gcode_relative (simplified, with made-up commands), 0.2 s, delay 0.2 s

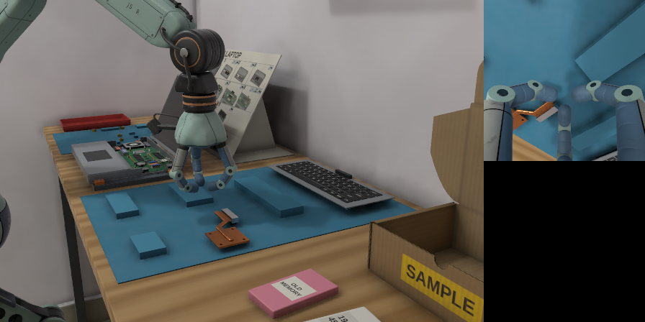R 389 -395 46, -1 1 -100, 94 33 0, 20, tips 0 -18 132, 16 9 132, -15 9 133. Base. Camera 99 -1183 345, 41 87 -28, 90 -43 -2

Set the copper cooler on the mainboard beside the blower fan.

G91 G1 X1.9 Y-35.2 Z-1.5 A0.0 B0.0 C3.0 S20.3
